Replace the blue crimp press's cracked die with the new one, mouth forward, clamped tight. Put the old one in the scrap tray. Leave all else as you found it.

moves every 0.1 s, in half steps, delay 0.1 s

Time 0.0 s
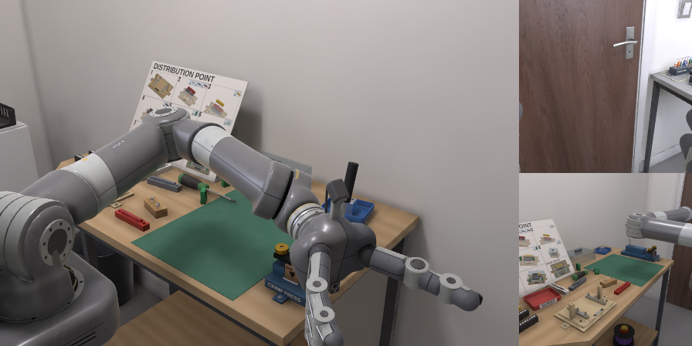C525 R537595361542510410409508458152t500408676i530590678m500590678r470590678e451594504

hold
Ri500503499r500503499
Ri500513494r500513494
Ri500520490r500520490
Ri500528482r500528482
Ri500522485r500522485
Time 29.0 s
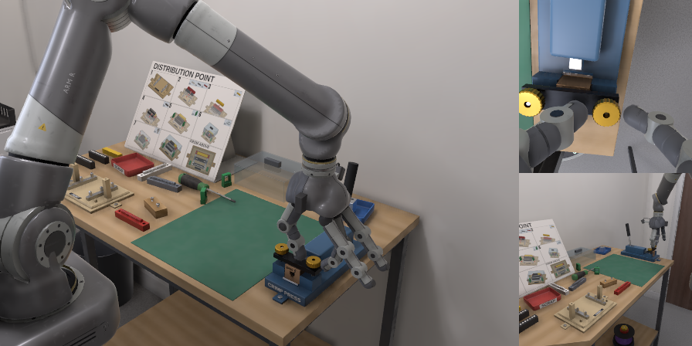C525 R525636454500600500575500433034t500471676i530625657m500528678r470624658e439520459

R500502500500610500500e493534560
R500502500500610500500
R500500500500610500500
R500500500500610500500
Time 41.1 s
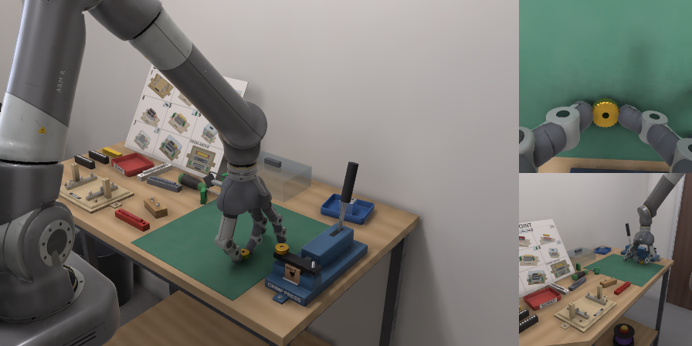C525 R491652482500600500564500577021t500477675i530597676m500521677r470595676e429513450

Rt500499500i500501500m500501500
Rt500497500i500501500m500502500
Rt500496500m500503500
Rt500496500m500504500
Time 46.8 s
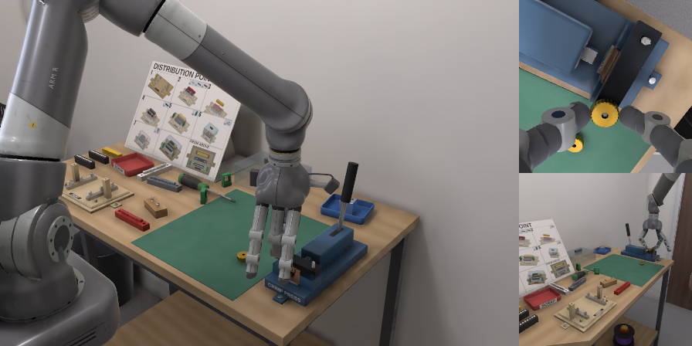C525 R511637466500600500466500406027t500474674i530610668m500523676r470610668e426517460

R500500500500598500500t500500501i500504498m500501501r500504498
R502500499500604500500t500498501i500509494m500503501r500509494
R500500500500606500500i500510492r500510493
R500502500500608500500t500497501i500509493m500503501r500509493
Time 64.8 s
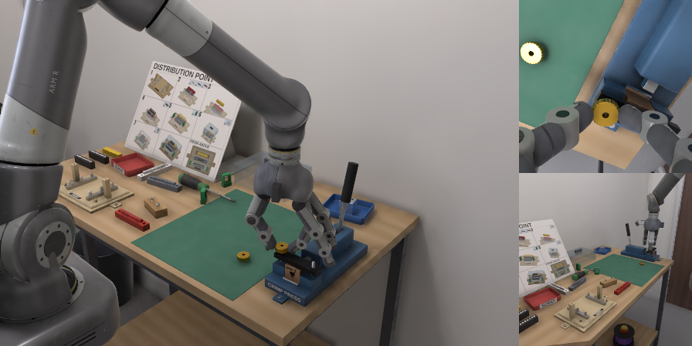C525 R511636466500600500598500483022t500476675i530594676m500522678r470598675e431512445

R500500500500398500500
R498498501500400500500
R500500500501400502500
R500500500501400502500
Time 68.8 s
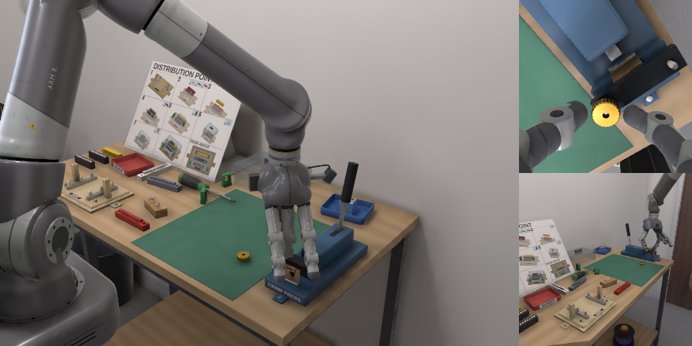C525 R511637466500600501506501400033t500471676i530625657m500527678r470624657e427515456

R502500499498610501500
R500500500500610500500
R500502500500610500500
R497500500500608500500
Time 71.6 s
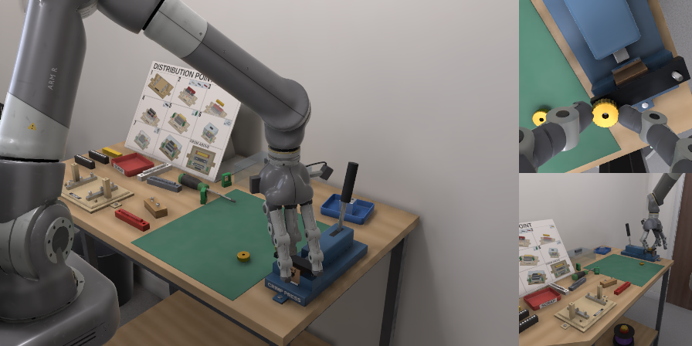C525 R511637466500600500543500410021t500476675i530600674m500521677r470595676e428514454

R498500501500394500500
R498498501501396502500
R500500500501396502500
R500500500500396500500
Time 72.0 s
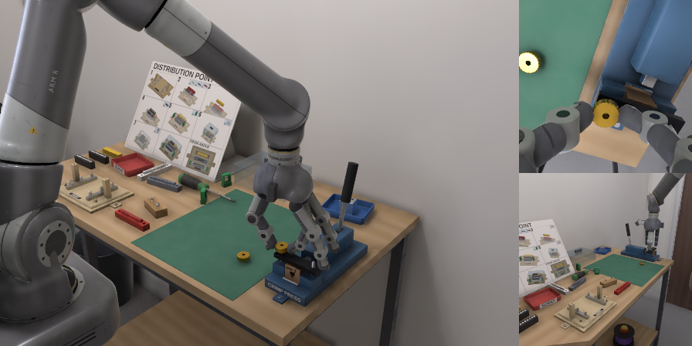C525 R511636466500600500596500471021t500477675i530599675m500521678r470594676e431512446

R498498501500398500500
R498500501500398500500
R500500500500398500500
R500500500500400500500
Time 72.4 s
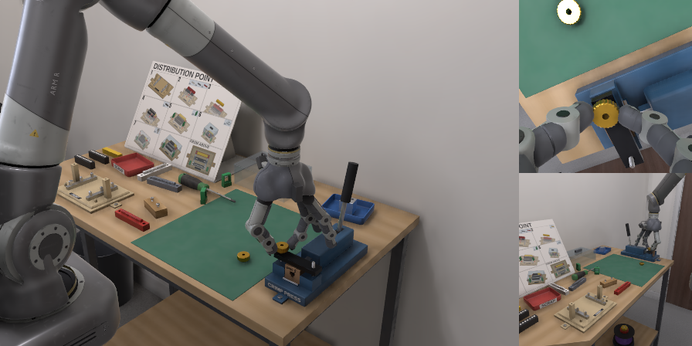C525 R511637466500600500587500549021t500477675i530599675m500521678r470594676e433511441

R500500500500400500500
R500498500500402500500
R500500500498402501500
R498500501498402501500
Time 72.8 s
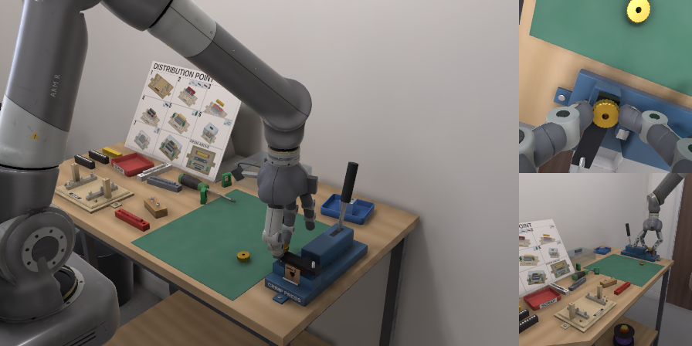C525 R511636466500600500528500596021t500477675i530599675m500521678r470594676e434511438

R498500501500402500500
R500500500500402500500e502500496
R500500500500402500500
R500500500500400500500
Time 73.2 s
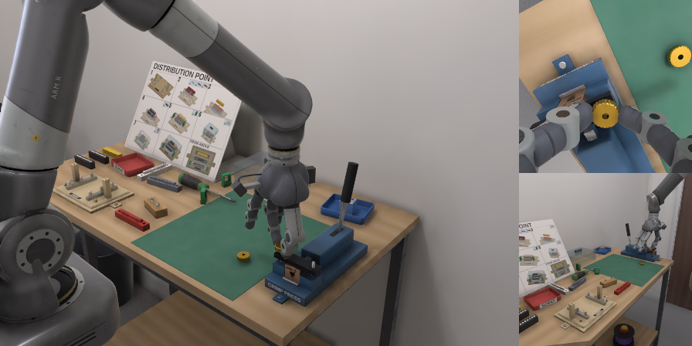C525 R511636466500600500454500589021t500477675i530599675m500521677r470594676e435510436

R500500500500400500500
R500500500500424500500
R500500500500466500500
hold
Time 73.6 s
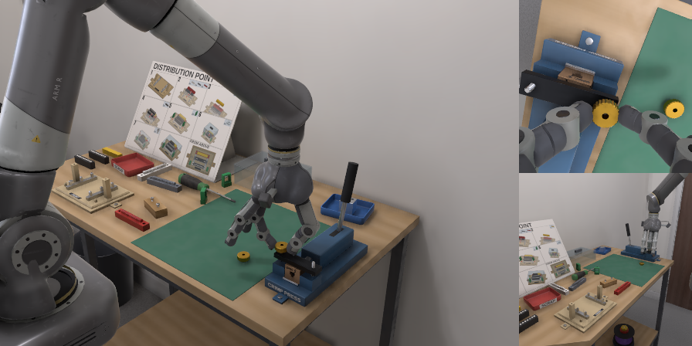C525 R511636466500600500407500538021t500477676i530599675m500521677r470594676e436510434

hold
R500496500
R500492500
R500486500
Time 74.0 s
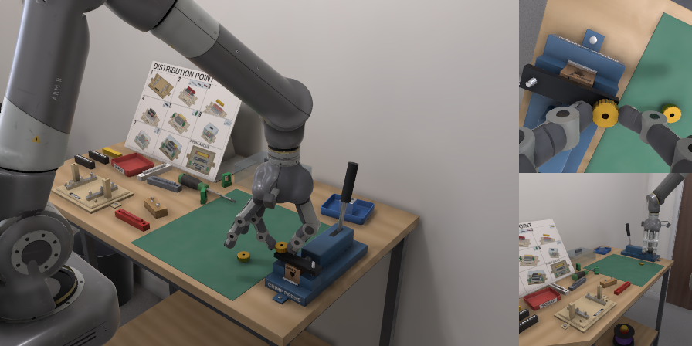C525 R511636466500600500406500535021t500477676i530599675m500521677r470594676e436510434

R500482500500504500500
R497476503500526500500
R494474505500550500500
R488480510500570500500
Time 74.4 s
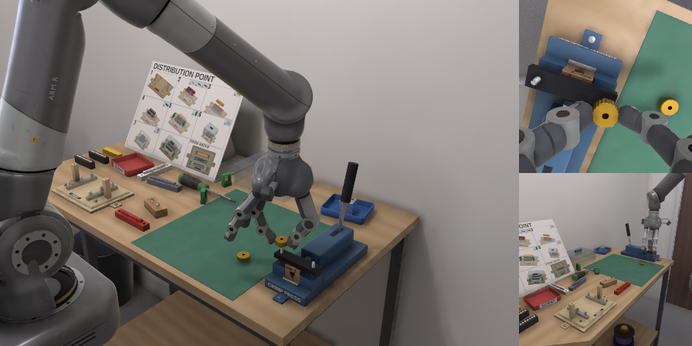C525 R510632466500600500410500543021t500477676i530599675m500521677r470594676e434509433

R481488515500582500500
R478494518498586501500
R477498519501586502500
R478502521500586500500
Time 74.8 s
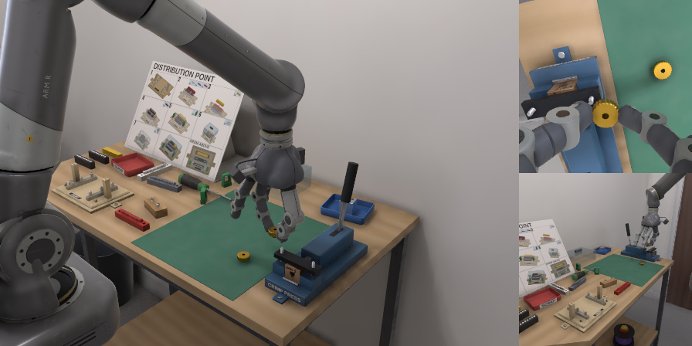C525 R507629469500600500443500582021t500477676i530599675m500521677r470594676e431509433

R477504519500588500500
R478512521500588500500
R478524518501586502500
R483542514501578502500
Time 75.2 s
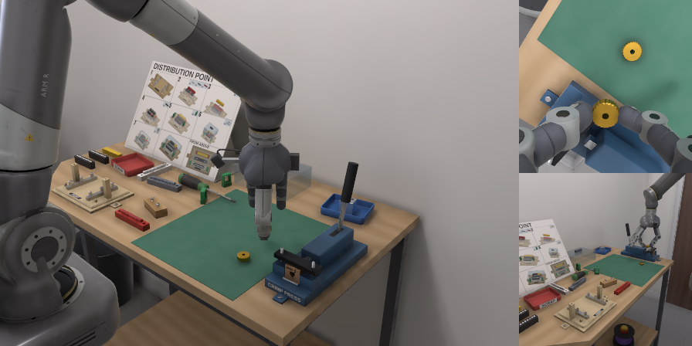C525 R502631474500600500515500599021t500477676i530599675m500521677r470594676e428508433

R489568509500562500500
R494582505500542500500e526518551
R498572501500524500500
R497552500502512499500
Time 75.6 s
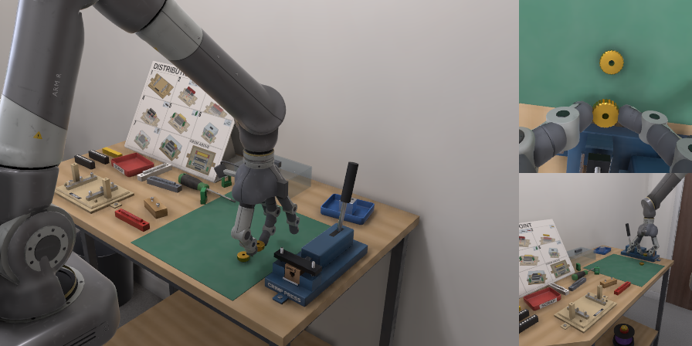C525 R499644476499600500560501580021t500477676i530599675m500521677r470594676e432511442

R499532498
R500518500t500506498m500490497
R500506500500500500500t500501500m500498500
R500500500t500499500m500501500
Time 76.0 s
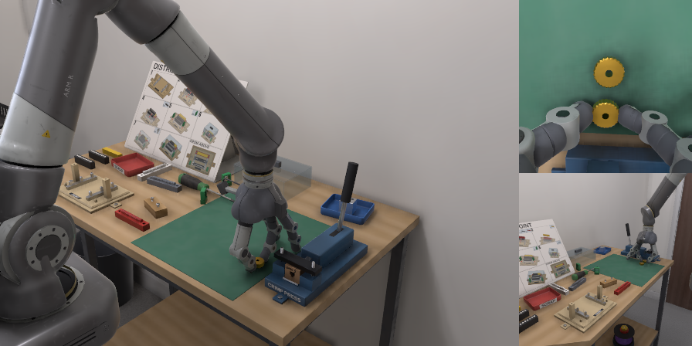C525 R499653476500600500564500577022t500476676i530599675m500521678r470594676e436513446

Rt500497500m500502500
Rt500496499m500503499
Rt500495500i500505497m500504500r500506497
Ri500515491m500504500r500516491
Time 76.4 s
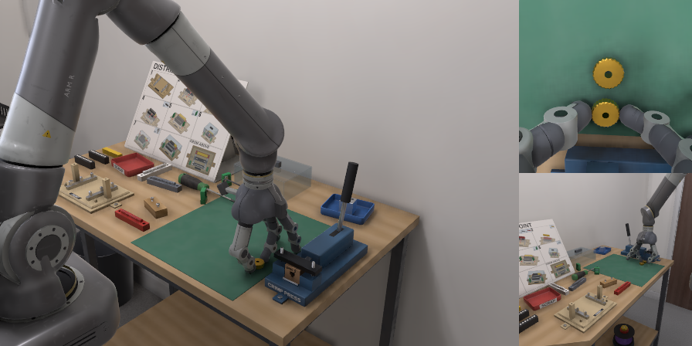C525 R499653476500600500564500577026t500474676i530599675m500524678r470594676e436513447

Ri500516490r500517491
R500488500500504500500t500493500i500516489m500507500r500516490
R500458500500514500500t500492500i500512490m500508500r500514491
R502426499503526500500t500494500i500510492m500506500r500512491
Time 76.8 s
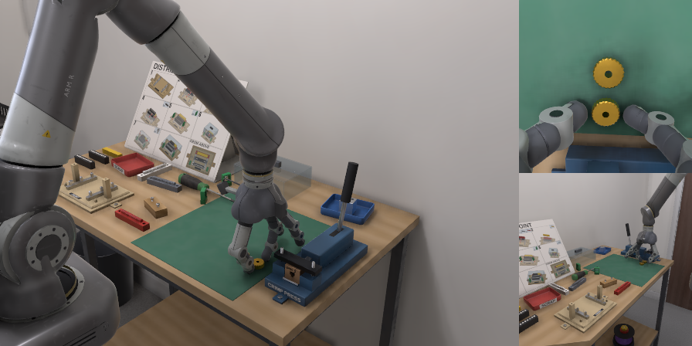C525 R499652476500600500565500576035t500470676i530614666m500528678r470611667e435513446

R505408493510540502500t500488500i500507494m500511500r500509493
R514414483518556506500t500494500m500505500r500504496
R526442471534572511500t500487500m500512500r500505496
R535474461546582512500t500495500m500504500
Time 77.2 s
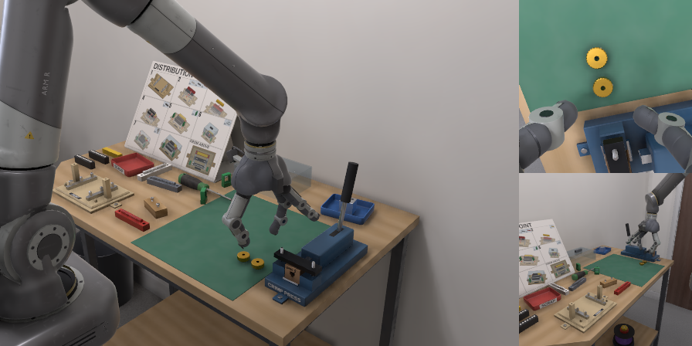C525 R500634474499600508585496553056t500460676i530624658m500539678r470621661e428508434

R542496453549588512500t500489500m500511500
R541506456546586506500t500495500m500504500r500501499
R535510461538576500500t500488500m500512500
R529510466530566496500t500484500m500516500
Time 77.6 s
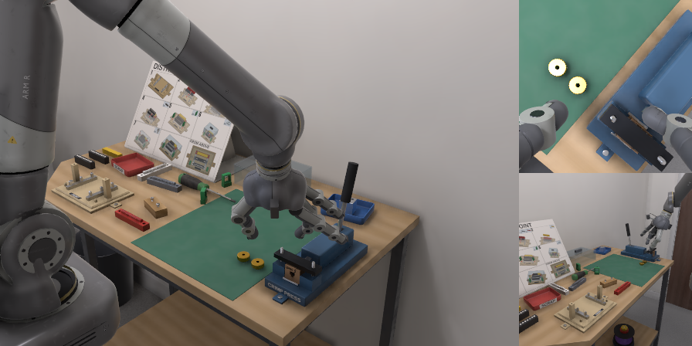C525 R509631466508591541599497489074t500451676i530624657m500547678r470625657e427507426

R526514471526556494500t500494500m500506500
R518524478519544492500t500490500m500509500
R513530484514534491500t500491500m500508500
R510532487511528491500
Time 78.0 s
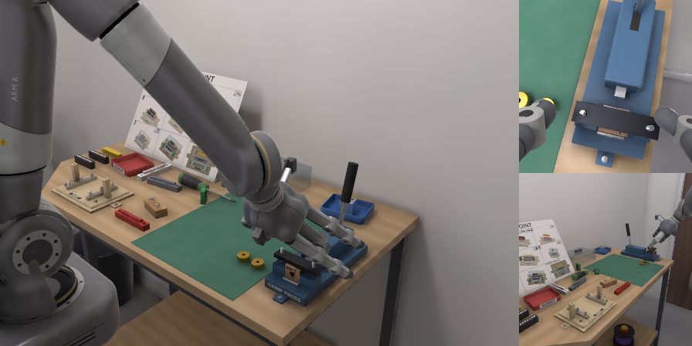C525 R515634460531581550585500447095t500440676i530624657m500558678r470624657e426506422

R507534489505518493500
R502534496t500507500m500497500
R500522500500502500500m500491500
Rt500507500m500496500
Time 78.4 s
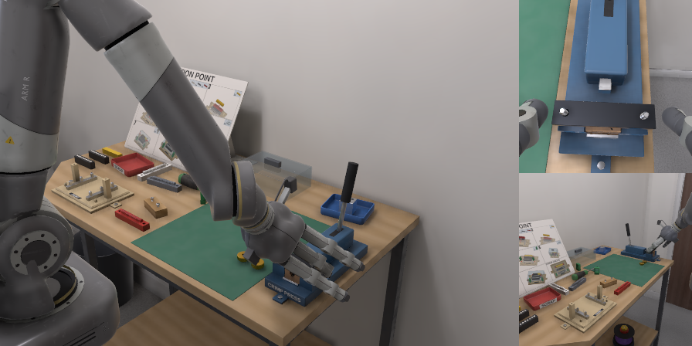C525 R517641458541577549577500436109t500433676i530624657m500566678r470624657e431508426

R498500501t500509500i500495505m500491501r500495504
Rt500514500i500493506m500484500r500493506
Rt500515500i500493506m500480500r500493506
Rt500516499i500490507m500479499r500492506
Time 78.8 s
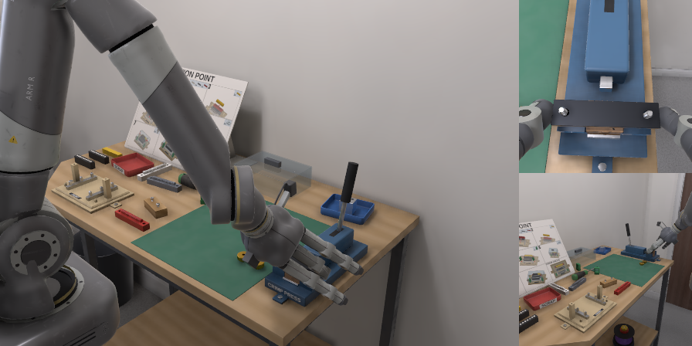C525 R517642458541577549576500435096t500440676i530623659m500560679r470622659e432508427

Rt500517499i500493505m500478499r500492506
Ri500496503m500478498r500492506
Rr500492505
R502500499i500501499r500492505
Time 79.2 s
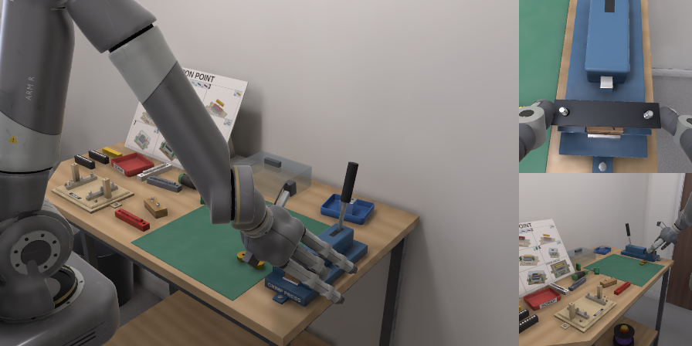C525 R517642458541577549576500435094t500441676i530607671m500559679r470612667e432508427

R502498499r500493504
R502490499r500492504
R502478499i500497502
R502466499i500495503r500494503
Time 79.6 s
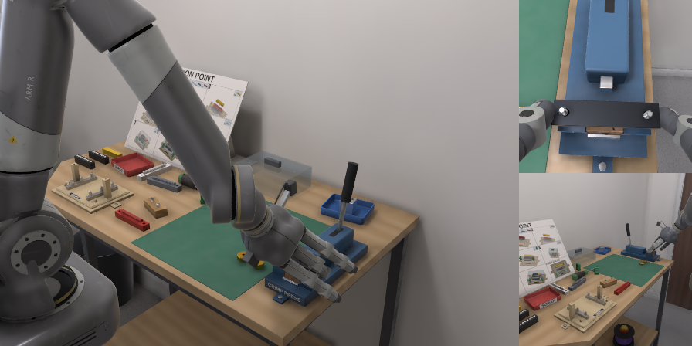C525 R517642458541577549576500436094t500441676i530607670m500558679r470603672e431508426

R504462502i500496502r500494503
R517472517
R532484536i500498501
R541498550i500496502
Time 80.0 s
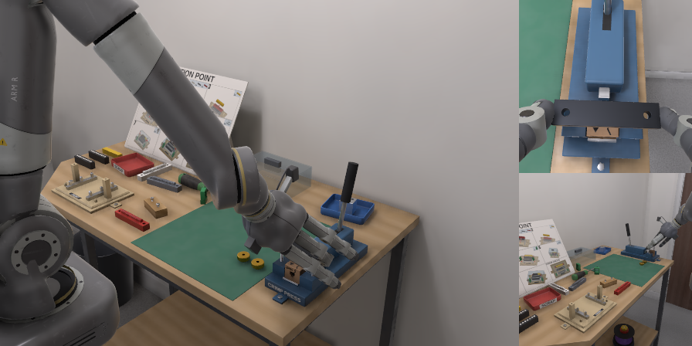C525 R519635460541577549576500435094t500441676i530603673m500559678r470596676e426507423

R543504553
R532516539
R516526520
R507524505i500498501
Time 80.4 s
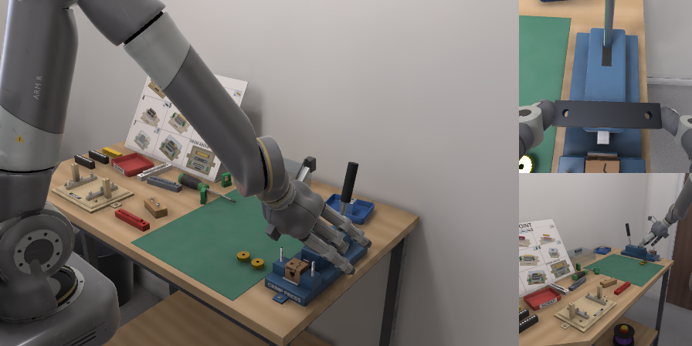C525 R527636470541577549577500436094t500442676i530599675m500559678r470595676e434509431

R502518499t500512499m500481499
R499510498502498499500t500505500i500499500m500493500
Rt500499500i500501500m500501500
Rt500498500m500502500
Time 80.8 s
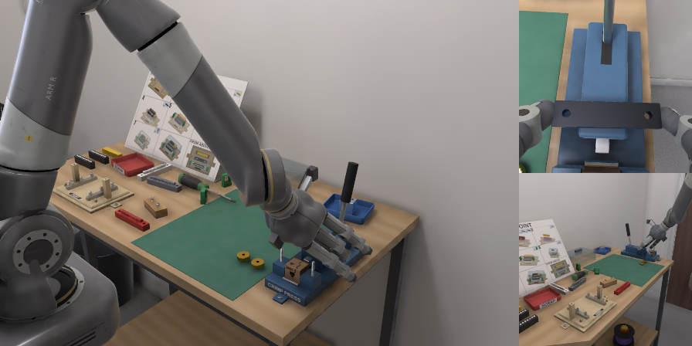C525 R528641471541577549577500436095t500442676i530598675m500560678r470595676e438511434

hold
R498500501
hold
R500498500
R499476498495492497500m500499500
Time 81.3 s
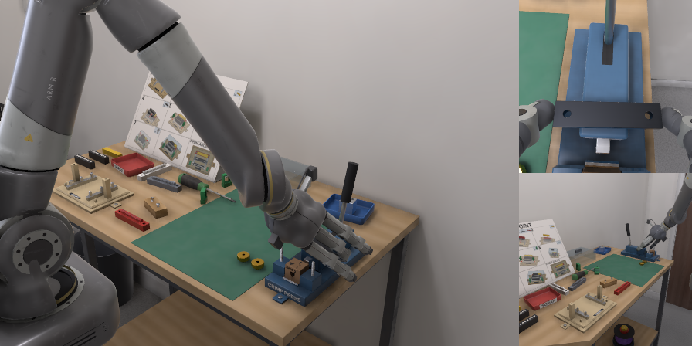C525 R528641471541577550577500436099t500440676i530600675m500562678r470595676e438511434

R496454495488484495500
R492452491482472494500e462488482
R491464486475460495500t500496500i500511493m500505500r500515492
R490478488471452496500t500494500i500512492r500520488
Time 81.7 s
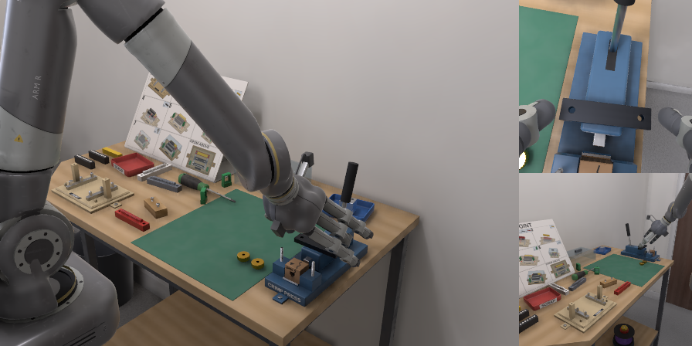C525 R527633470538579548584492447099t500440676i530599675m500562678r470595676e431508430

R490484485469450494500t500488500i500524483m500497500r500528481
R487492485470450491500t500498500m500489500
R487496485470448491500
R487498487470444491500m500488500
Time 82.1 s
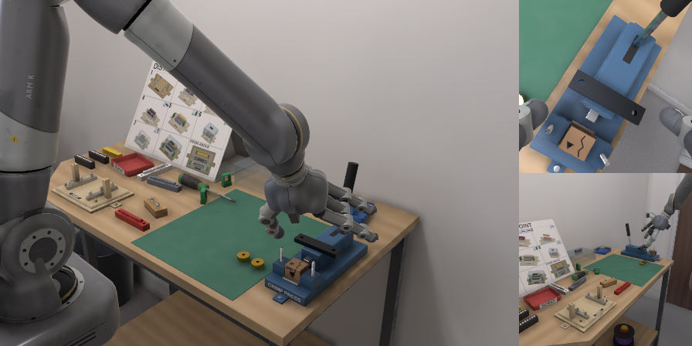C525 R524629467526587541596479485106t500432676i530621661m500561678r470621660e429508428

R487500487471444493500t500506500m500488500
R487504487471444493500t500510500m500488500
R489506486471444493500t500511500m500488500
R487510487472446494500t500511500m500488500
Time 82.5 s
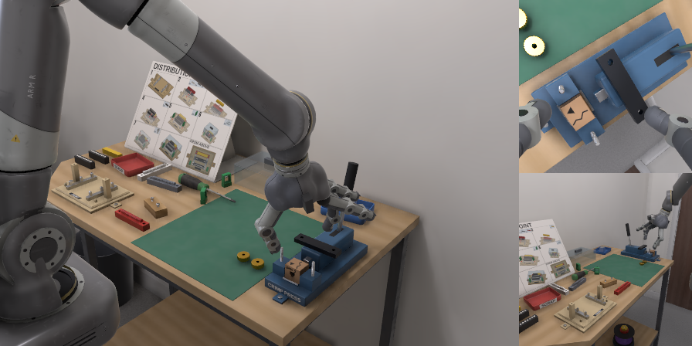C525 R521629463517594530591474532086t500437676i530623659m500547678r470625657e429508429

R488516489475448495500t500509500m500493500
R490526490479456496500t500508500m500495500
R492534491483468498500t500511500m500494500
R496544495489482499500t500512500
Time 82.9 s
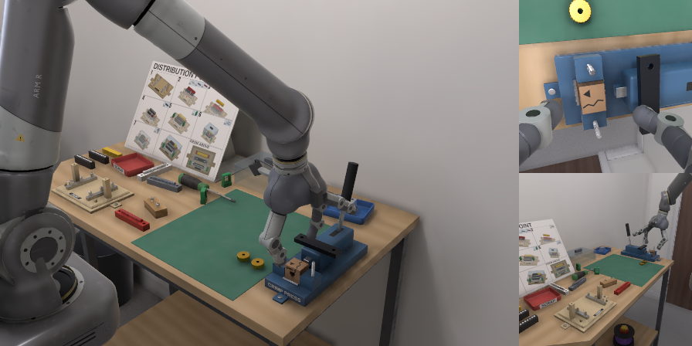C525 R518632460512598518572478566066t500448676i530623659m500537678r470625657e431509432

R499548498t500512500m500494500
R500538500500500500500t500512500m500495500
R500522500t500513500m500493500
R499510498t500513500
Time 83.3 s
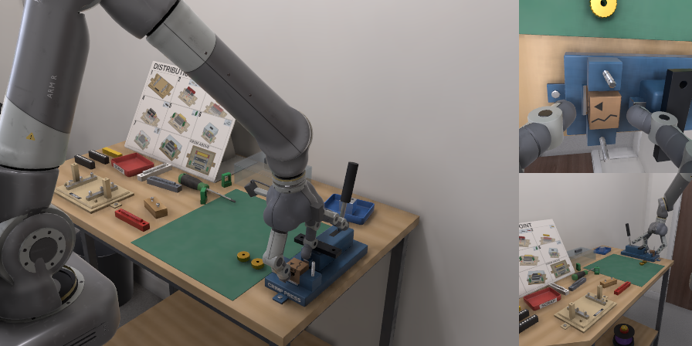C525 R518643459511599513563483576046t500461676i530623659m500530678r470625657e436511437

R498506501500502500500t500513499m500495500
Rt500507499m500501500
R500502500t500501499m500499500
Rt500505498i500500499m500491497r500497502
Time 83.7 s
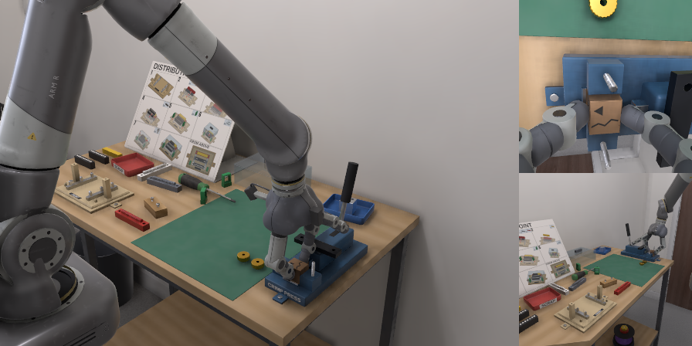C525 R518644459511598513564482575028t500473676i530623659m500524678r470625657e436511437

R500500500500498500500t500511496i500497503m500481494r500493506
R500500500t500516494i500493506m500475490r500493506
Ri500492506r500492506
Rt500516494i500492506m500477491r500492506
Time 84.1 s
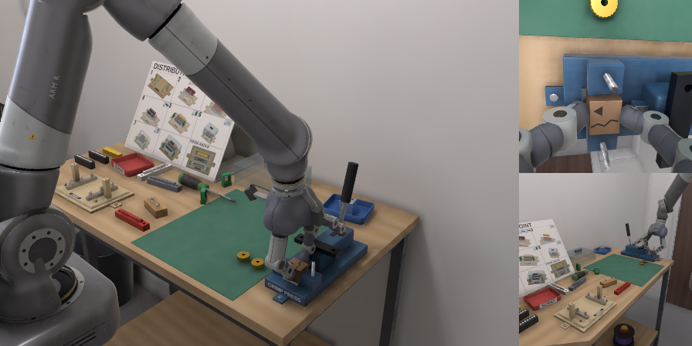C525 R518644459511598514563482576025t500474675i530619662m500522677r470620661e436511437

Ri500493505r500492506
Ri500493505r500492505
R500494500t500516495i500494504r500492505
R500486500r500492505
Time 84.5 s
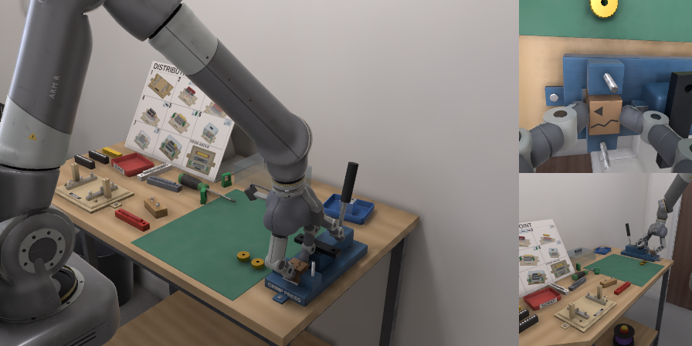C525 R518644459511598513563482576024t500474675i530610669m500522677r470610668e437511437

R500468500i500499501r500492505
R500450500i500499501r500492504
R497434505500502500500
R490430516i500501499r500495502
